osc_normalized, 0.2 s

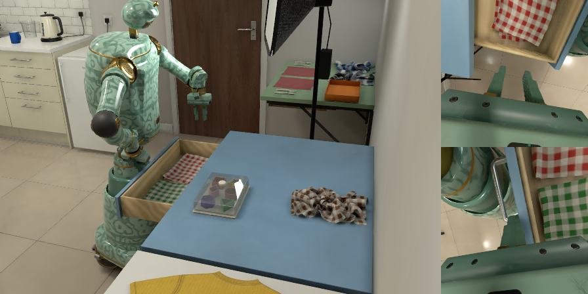R 114 -216 743, 4 40 -91, 97 -22 -5, 0. L 342 105 870, 4 -7 -100, -97 22 -5, 33. Base. Camera 651 -1843 1638, -10 90 -43, 99 10 -2

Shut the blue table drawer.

[0.116, -0.027, -0.004, -0.066, -0.063, 0.001, 1.00, 0.025, 0.024, 0.025, 0.006, -0.009, 0.007, 0.41, 0.000, 0.000, 0.000]
